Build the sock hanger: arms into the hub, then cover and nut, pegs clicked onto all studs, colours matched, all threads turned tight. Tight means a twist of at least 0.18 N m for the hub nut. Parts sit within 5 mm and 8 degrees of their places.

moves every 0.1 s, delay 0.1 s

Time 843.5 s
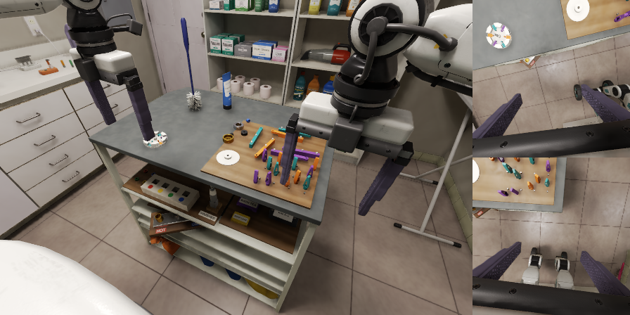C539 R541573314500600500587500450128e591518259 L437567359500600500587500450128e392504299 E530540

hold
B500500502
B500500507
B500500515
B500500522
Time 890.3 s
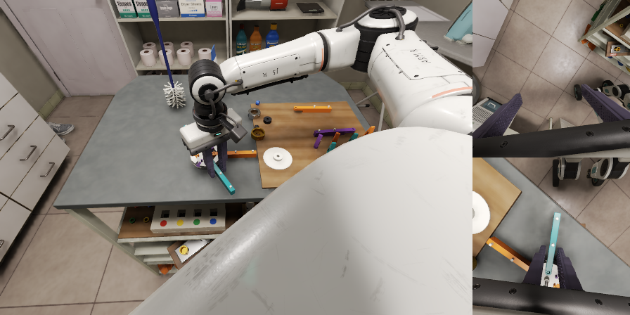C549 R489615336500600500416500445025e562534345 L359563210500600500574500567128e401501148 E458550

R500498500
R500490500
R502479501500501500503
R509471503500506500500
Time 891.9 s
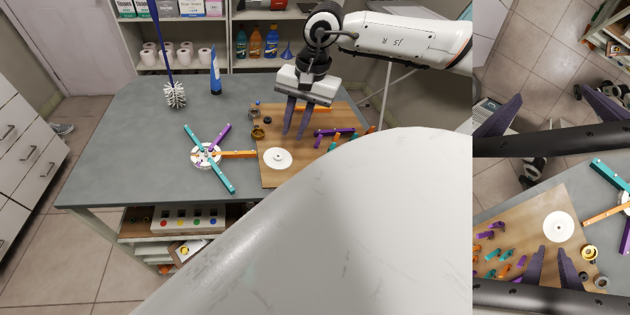C549 R544599357500600500417500556028e608533321 L359563210500600500574500567128e401501148 E458550

R548498519500530499500e517507478
R548497519500530499500e513505481
R549497518500530499500e511503483
R548497518501530499500e509502485
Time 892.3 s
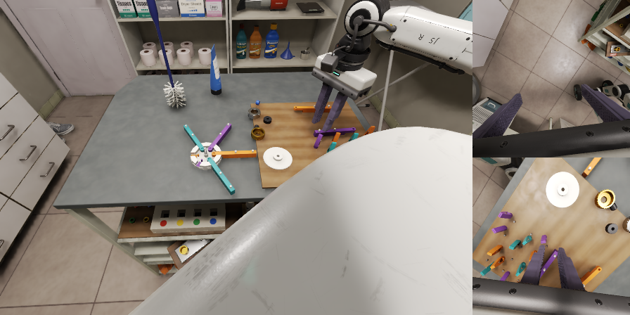C549 R565598365499600500452500588028e615535311 L359563210500600500574500567128e401501148 E458550

R546500518501528499500e506503489
R534510514500521499500e504501493
R521521508500513499500
R510526504500506499500
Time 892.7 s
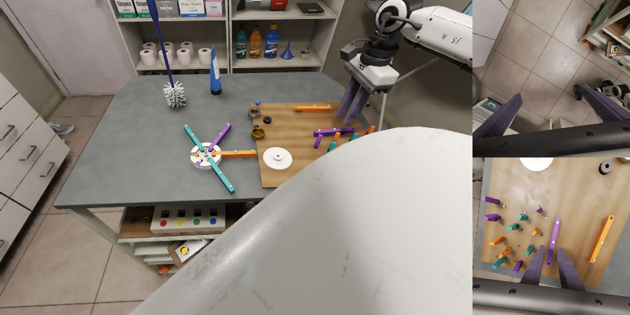C549 R582600371500600500487500599028e618536306 L359563210500600500574500567128e401501148 E458550

R503526501
R499523500
R499519500
R500511500
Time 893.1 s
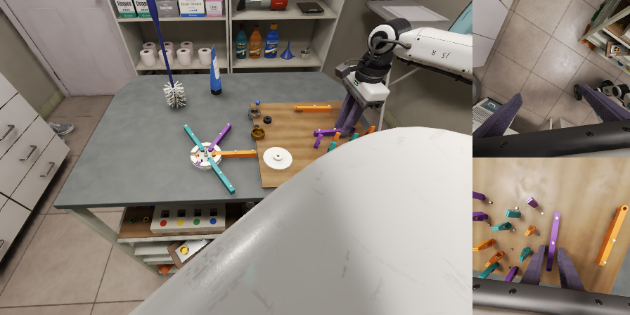C549 R584611372500600500490500600028e618535306 L359563210500600500574500567128e401501148 E458550

R500504500
hold
hold
R500500500500500500472
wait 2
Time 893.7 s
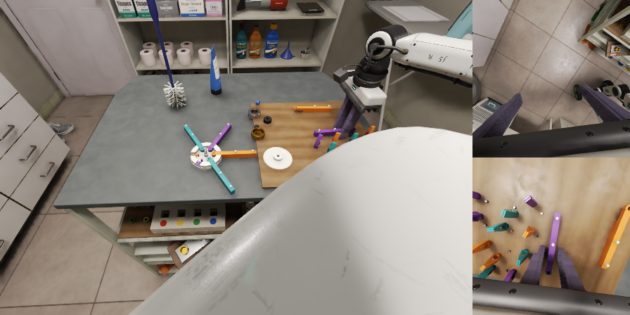C549 R584613372500600500490500600028e618535306 L359563210500600500574500567128e401501148 E458550

hold
hold
hold
R500498500
R499490500
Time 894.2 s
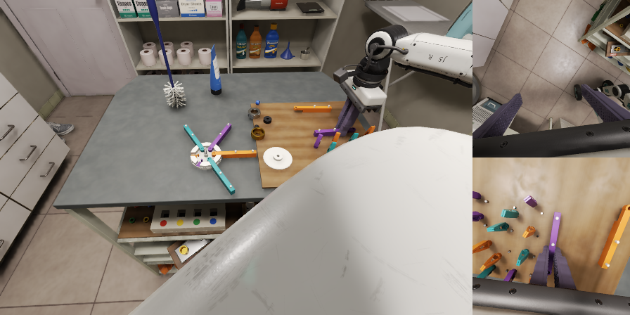C549 R584613372500600500490500600011e618535306 L359563210500600500574500567128e401501148 E458550

R498480499
R491470497500498500500e500504499
R482466494500495500500
R470474490500492500500
